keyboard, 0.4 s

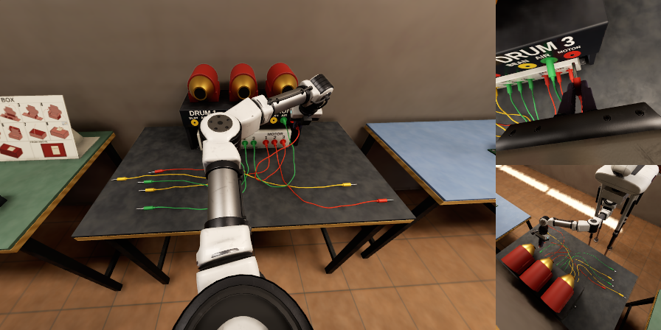R 214 404 668, -3 88 48, 100 1 5, 12. Base. Head -4 44. Camera 1378, 0 69 72, 100 0 0

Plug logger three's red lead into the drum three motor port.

> a1 w14 x12
